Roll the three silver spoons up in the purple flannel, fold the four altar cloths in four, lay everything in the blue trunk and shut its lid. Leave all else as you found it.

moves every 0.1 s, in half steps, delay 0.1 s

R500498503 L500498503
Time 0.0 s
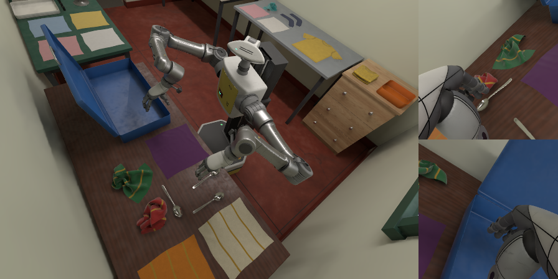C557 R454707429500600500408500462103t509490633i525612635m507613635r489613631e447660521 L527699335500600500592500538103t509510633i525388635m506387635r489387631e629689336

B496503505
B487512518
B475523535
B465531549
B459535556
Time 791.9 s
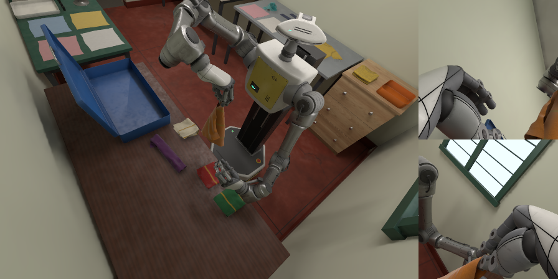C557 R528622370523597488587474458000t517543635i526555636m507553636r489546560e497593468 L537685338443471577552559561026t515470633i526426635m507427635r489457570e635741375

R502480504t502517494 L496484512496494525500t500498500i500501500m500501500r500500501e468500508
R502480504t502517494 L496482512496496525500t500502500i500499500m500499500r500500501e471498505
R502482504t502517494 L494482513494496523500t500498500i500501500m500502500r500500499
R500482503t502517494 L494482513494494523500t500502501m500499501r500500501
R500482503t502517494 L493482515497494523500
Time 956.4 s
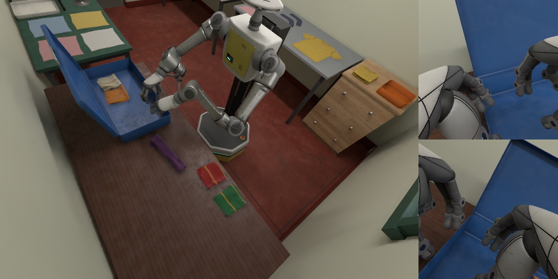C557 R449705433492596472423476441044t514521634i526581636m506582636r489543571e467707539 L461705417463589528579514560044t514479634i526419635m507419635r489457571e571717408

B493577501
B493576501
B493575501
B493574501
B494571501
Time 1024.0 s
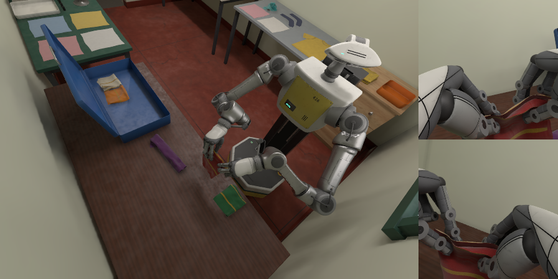C557 R527691347491586449428459444000t517543633i525559635m506559634r489547560e548715456 L538690335439575525572540556000t516461636i526447635m507446636r489453560e659706307

Rt500509497 Lt502481494
Rt500509497 Lt502481494
Rt500509497 Lt502481494
Rt500509497 Lt502481494
Rt500509497 Lt502481494
Rt500509497 Lt502481494
Rt500509497 Lt502481494
Rt500509497 Lt502481494
Rt500509497 Lt502481494
Rt500509497 Lt502481494
R500500503498500499500t500509497 L503496502498498499500t502481494
R499502502494498495500t500509497 L502494504492496497500t502481494
R497502500492496491500t500509497 L499494504489496494500t502481494
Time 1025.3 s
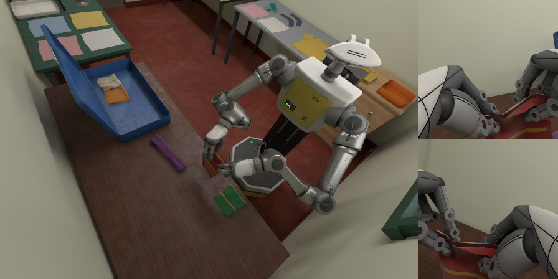C557 R527692347492586449428460444000t517543633i525559635m506559634r489547560e548715457 L538690335439575524572540556000t516461636i526447635m507446636r489453560e659706307

R496502502490494490500t500509497 L499494504489494491500t502481494
R497502500490494490500t500509497 L500492503489494491500t502481494
R497502500490496490500t500509497 L502492504489494491500t502481494e479478494
R499502502490496490500t500509497 L502494504489494491500t502481494e479478494
R500504500490494490500t500509497 L500492503489494491500t502481494
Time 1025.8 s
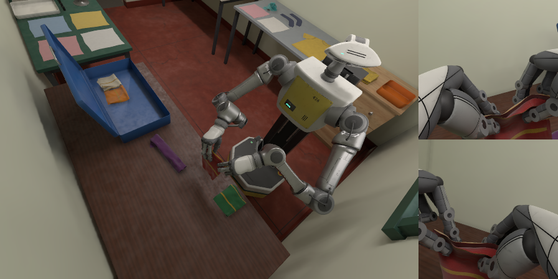C557 R526692347502581442427462444000t517543633i525559635m506559634r489547560e550718459 L538689335443581513572541556000t516461636i526447635m507446636r489453560e653701306

R497502500492496494500t500509497 L500494503492496494500t502481494
R499500502495498496500t500509497 L500496503495498496500t502481494
Rt500509497 Lt502481494
Rt500509497 Lt502481494
Rt500509497 Lt502481494
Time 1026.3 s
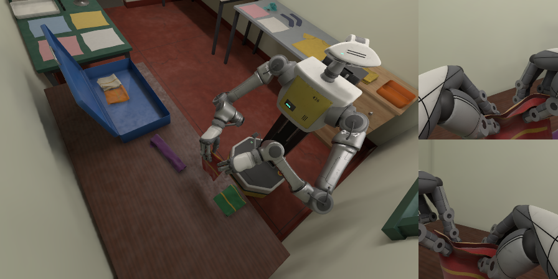C557 R526693346507578438427462444000t517543633i525559635m506559634r489547560e551719461 L537689335446584508572541556000t516461636i526447635m507446636r489453560e651699306

Rt500509497 Lt502481494
Rt500509497 Lt502481494
Rt500509497 Lt502481494
Rt500509497 Lt502481494 B500499500
Rt500509497 Lt502481494 B501495500
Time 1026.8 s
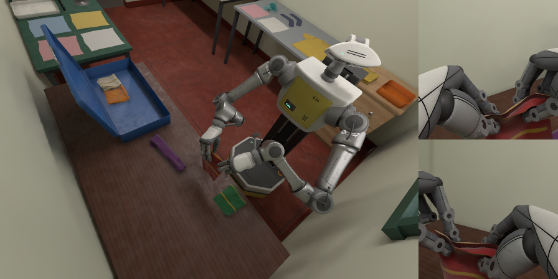C557 R526693346507578438427462444000t517543633i525559635m506559634r489547560e551719461 L537689335446584508572541556000t516461636i526447635m507446636r489453560e651699306

Rt500509497 Lt502481494 B502488500
Rt500509497 Lt502481494 B503480500
Rt500509497 L498498506t502481494 B503473500
Rt500509497 Lt502481494 B504467500
Rt500509497 Lt502481494 B505461500
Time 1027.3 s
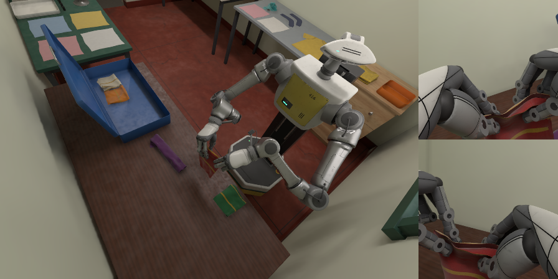C557 R520693353507578438427462444000t517543633i525559635m506559634r489547560e543719469 L531689341446584508572541556000t516461636i526447635m507446636r489453560e643699314

Rt500509497 Lt502481494 B506455500
Rt500509497 Lt502481494 B507449500
Rt500509497 Lt502481494 B508444500
Rt500509497 Lt502481494 B509439500
Rt500509497 Lt502481494 B509435499
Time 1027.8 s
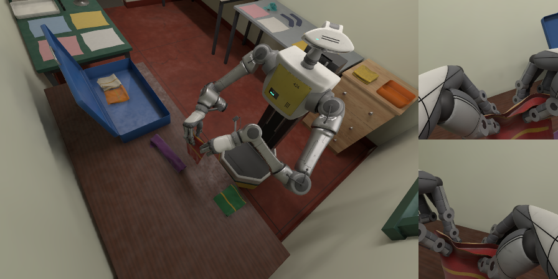C557 R502693371507578438427462444000t517543633i525559635m506559634r489547560e523719488 L513689360446584508572541556000t516461636i526447635m507446636r489453560e624699333

Rt500509497 Lt502481494 B509432499
Rt500509497 Lt502481494 B509430500
Rt500509497 Lt502481494 B510428500
Rt500509497 Lt502481494 B510426500
Rt500509497 Lt502481494 B510425500
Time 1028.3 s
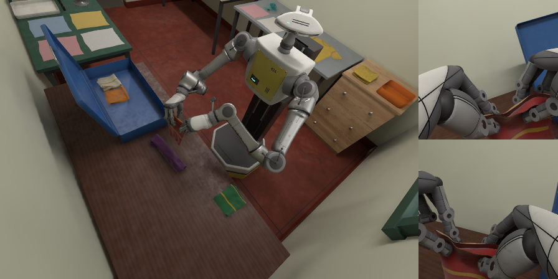C557 R476693398507578438426462444000t517543633i525559635m506559634r489547560e497719515 L487689386446584508572541556000t516461636i526447635m507446636r489453560e597699360

Rt500509497 Lt502481494 B510425500
Rt500509497 Lt502481494 B510426499
Rt500509497 Lt502481494 B510427499
Rt500509497 Lt502481494 B510429500
Rt500509497 Lt502481494 B510432500
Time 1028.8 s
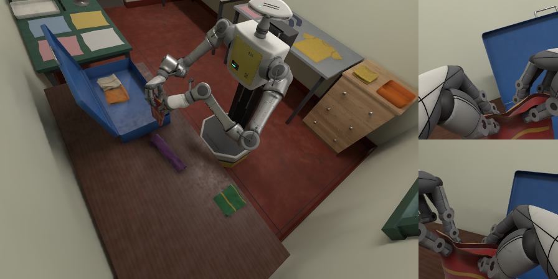C557 R448693426507578438426462444000t517543633i525559635m506559634r489547560e470719542 L459689414446584508572541556000t516461636i526447635m507446636r489453560e570699387

Rt500509497 Lt502481494 B509435500
Rt500509497 Lt502481494 B508439500
Rt500509497 Lt502481494 B507443500
Rt500509497 Lt502481494 B507448500
Rt500509497 Lt502481494 B507453500
